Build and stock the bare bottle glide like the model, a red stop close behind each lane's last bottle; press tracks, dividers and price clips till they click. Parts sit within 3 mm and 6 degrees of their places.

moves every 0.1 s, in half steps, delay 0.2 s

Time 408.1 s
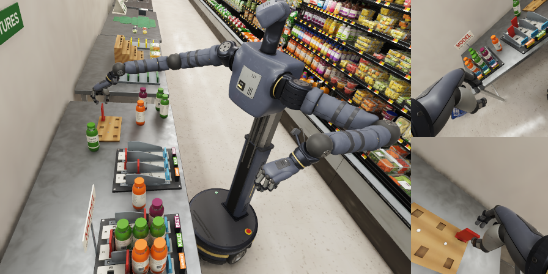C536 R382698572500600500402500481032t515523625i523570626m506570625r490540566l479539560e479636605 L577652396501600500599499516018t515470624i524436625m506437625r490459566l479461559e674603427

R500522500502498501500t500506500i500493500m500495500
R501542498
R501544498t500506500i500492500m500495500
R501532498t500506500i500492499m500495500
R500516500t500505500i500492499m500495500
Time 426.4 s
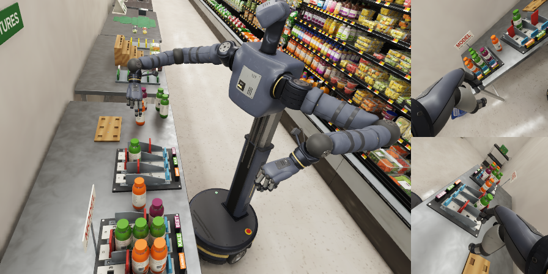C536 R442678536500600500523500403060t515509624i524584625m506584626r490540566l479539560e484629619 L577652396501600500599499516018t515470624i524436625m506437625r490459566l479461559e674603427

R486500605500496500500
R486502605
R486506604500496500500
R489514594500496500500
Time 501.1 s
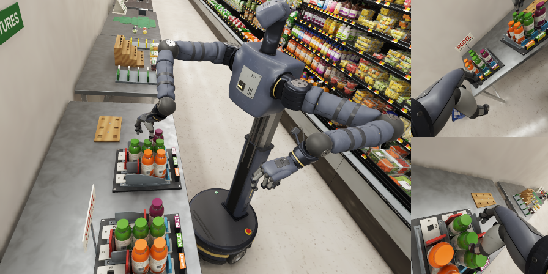C536 R463678480500600500421500562060t516509624i524584626m506584625r490541565l479539559e474598538 L576651396499600500599501515050t515486624i523421625m507421625r490460566l479461560e674597427

R504504500e502500496
hold
hold
hold
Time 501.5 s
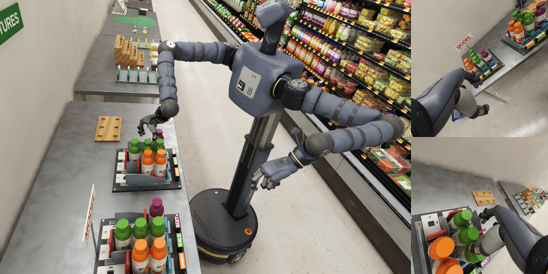C536 R464680480501600500421501562060t516509624i524584626m506584625r490540566l479539559e475599537 L576651396499600500599501515050t515486624i523421625m507421625r490460566l479461560e674597427

hold
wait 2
R497500501
hold
hold
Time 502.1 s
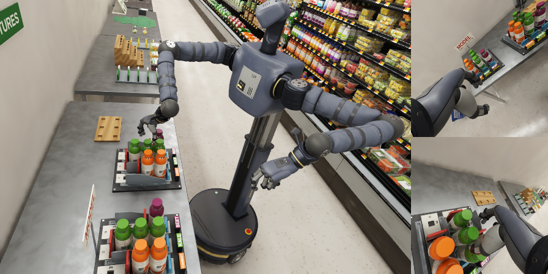C536 R464680480501600500421501562060t516509624i524584626m506584625r490540566l479539559e475599537 L576651396499600500599501515050t515486624i523421625m507421625r490460566l479461560e674597427

hold
R500520500t499509500i500493500m500492500
R501538498499502502500t499512500i500489500m500488500
R503540499t500512500i500489500m500488500
R500528500t500510500i500487500m500488500
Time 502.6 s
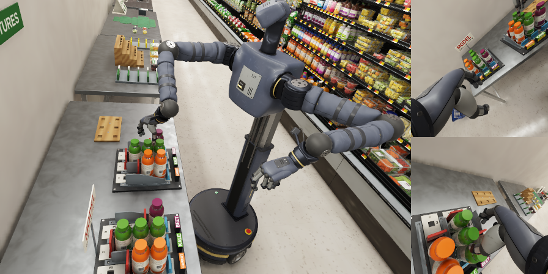C536 R464683480500600500421500562052t515513624i524580626m506580625r490540566l479539559e475602536 L576651396499600500599501515050t515486624i523421625m507421625r490460566l479461560e674597427

R500516500t500509500i500493500m500495500
Rt500499500i500498500m500499500
Rt501511497i499495498m500496498r500500499l500500499
Rt502523493i498488496m500489496r500500497l501500497
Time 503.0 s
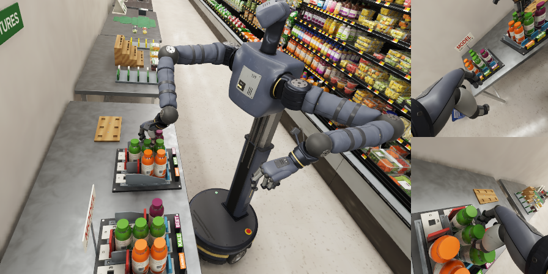C536 R464687480500600499422500562034t515521625i524570626m506570626r490540566l479539559e475604535 L576651396499600500599501515050t515486624i523421625m507421625r490460566l479461560e674597427

Rt503531490i498484495m500486495
Rr500500497l501501497
Rt504531490i498484495m499484494r500500497l501501497
hold
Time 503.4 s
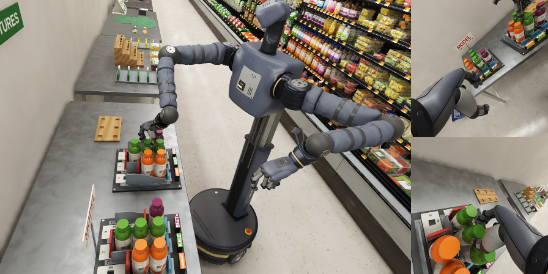C536 R464688480500600500422500562032t515523624i524569625m506570625r490540563l479539557e475604535 L576651396499600500599501515050t515486624i523421625m507421625r490460566l479461560e674597427

Rr500500497l500500498
hold
Ri498484496r500501497l500500498
hold
hold
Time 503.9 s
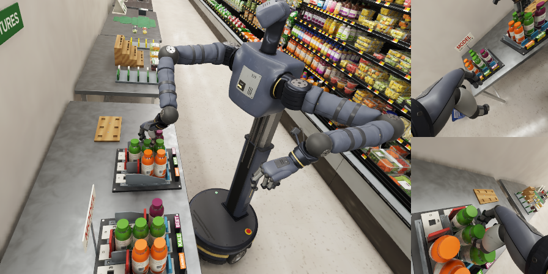C536 R464688480499600499422500562032t514523624i524569625m506570625r490540559l479540553e475604535 L576651396499600500599501515050t515486624i523421625m507421625r490460566l479461560e674597427

R500500500r499501498l500501499
R499496502
R498496504
R498496505
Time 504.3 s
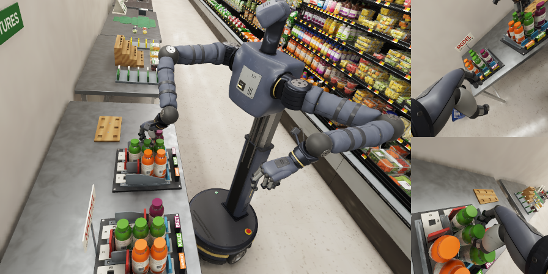C536 R464687480500600500422500562031t515523624i524569626m505569625r490542557l479541552e475604536 L576651396499600500599501515050t515486624i523421625m507421625r490460566l479461560e674597427

R498498505r500501499l500501499
hold
hold
R500500500
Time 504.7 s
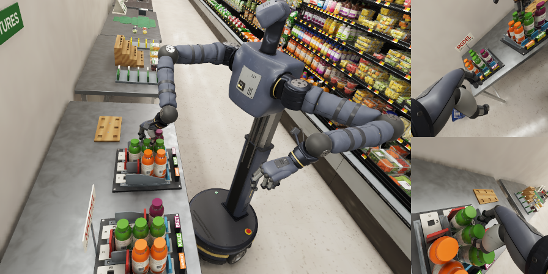C536 R463687481500600499422500562031t515523624i524569626m505569625r490542556l478542551e475604536 L576651396499600500599501515050t515486624i523421625m507421625r490460566l479461560e674597427

hold
hold
R500498504
R499496506500498500500
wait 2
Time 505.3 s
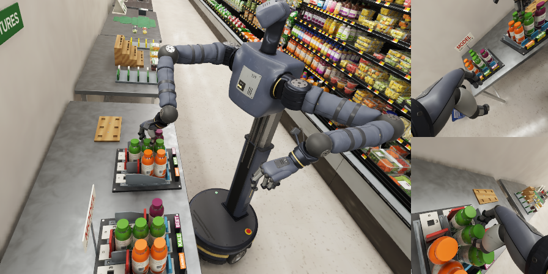C536 R464687481500600500422500562031t515523624i524569626m505569625r490543556l478542551e475604537 L576651396499600500599501515050t515486624i523421625m507421625r490460566l479461560e674597427

hold
hold
R500498500t502516496i498492498m500492497
Rt500499500i500499500m500499500
R499500502t500499500i500501500m500502500
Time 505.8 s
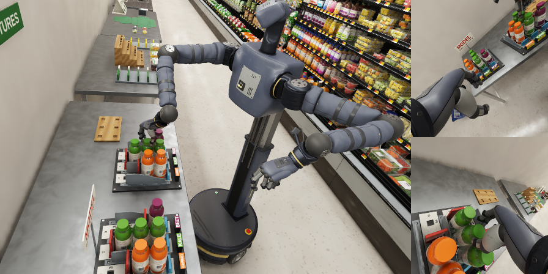C536 R463687481500600500421500562031t515523624i524569626m505569625r490543556l478542551e475604537 L576651396499600500599501515050t515486624i523421625m507421625r490460566l479461560e674597427

Rt500498500i500503500m500503500
Rt500498500i500504500m500504500
Rt500494500i500509500m500508500r500499502l500499501
Rt500492500m501507500r500498506l501498505
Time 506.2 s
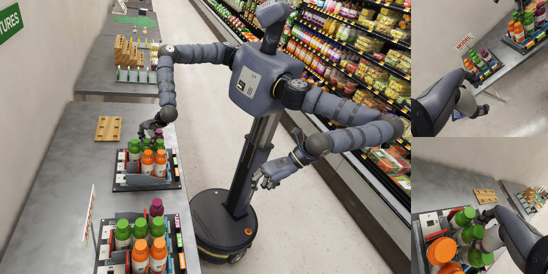C536 R463687482500600499421500562037t515520624i524571626m505571625r490543556l478542551e475604537 L576651396499600500599501515050t515486624i523421625m507421625r490460566l479461560e674597427

R500496500t500495500r500499505l500499504
R500474500t500499500m501502500r500499503l501498504
R502450505r500500502l500499504e496464509
R508430526500498500500r500500502l501499504
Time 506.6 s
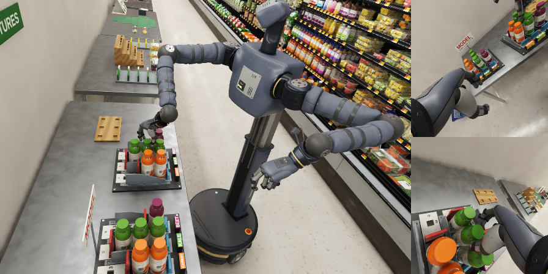C536 R463686482500600500421500562051t515513624i524579626m506579625r490541561l478540555e474603538 L576651396499600500599501515050t515486624i523421625m507421625r490460566l479461560e674597427

R516420547r500500502
R514414557r500500502
R507414558501502498500r500500502l500500501e489442559
R506422555r500500502
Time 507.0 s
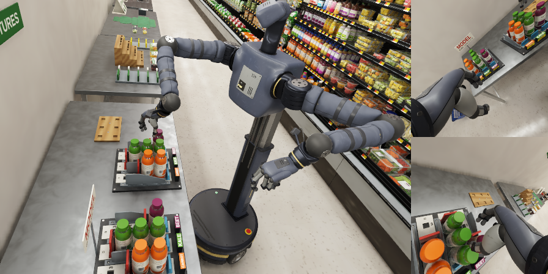C536 R465671488499600499421500561051t515514624i524580626m506579625r490541563l479539559e471591547 L576651396499600500599501515050t515486624i523421625m507421625r490460566l479461560e674597427

R508434552503502499500
R508454541r500500501
R508472530e502468529
R503488517500500500500e505476513
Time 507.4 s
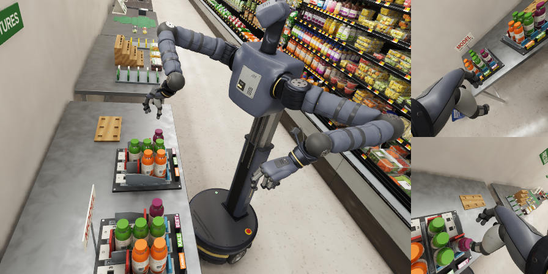C536 R467656499500600500422500562051t515514624i524580626m506579625r490541565l478539559e470582558 L576651396499600500599501515050t515486624i523421625m507421625r490460566l479461560e674597427

hold
R500500500
hold
hold
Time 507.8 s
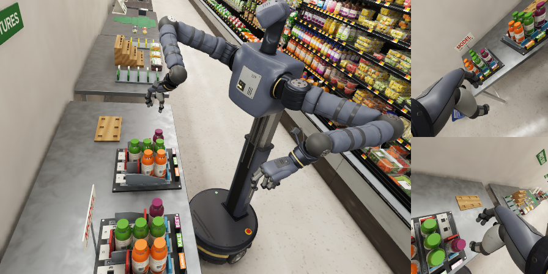C536 R468653503500600500422500562051t515514624i524580626m506579625r490541566l478539559e471579560 L576651396499600500599501515050t515486624i523421625m507421625r490460566l479461560e674598427

R500500500
hold
hold
hold
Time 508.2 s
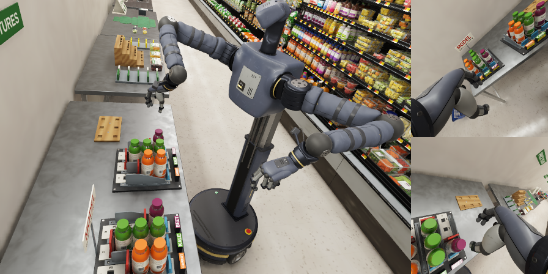C536 R468653502500600500422500562051t515514624i524580626m506579625r490541566l478539559e471579560 L576651396499600500599501515050t515486624i523421625m507421625r490460566l479461560e674598427

hold
hold
hold
hold
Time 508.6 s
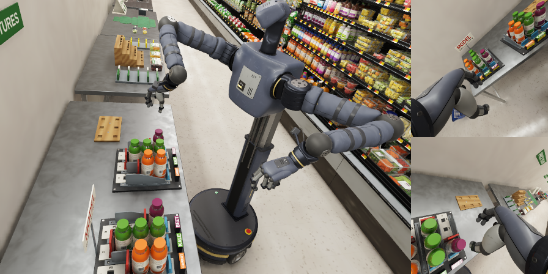C536 R468653502500600500422500562051t515514624i524580626m506579625r490541566l478539559e471579560 L576651396499600500599501515050t515486624i523421625m507421625r490460566l479461560e674598427

done
